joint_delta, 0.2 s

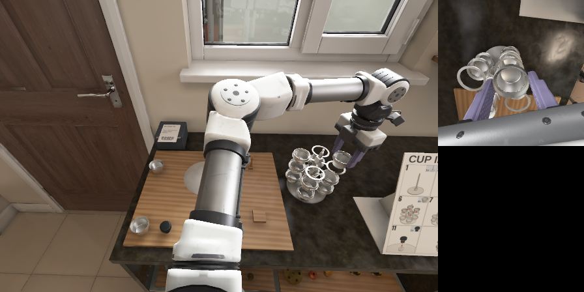R joints 16 107 96 79 73 87 -6, 572 -492 194, 1 0 -100, -100 -3 -1, 53. Torso joints 643. Base. Head -15 43. Camera 250 -22 640, 71 -19 -68, -26 -97 0

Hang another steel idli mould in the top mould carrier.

R498497502501503496502492 B500500500
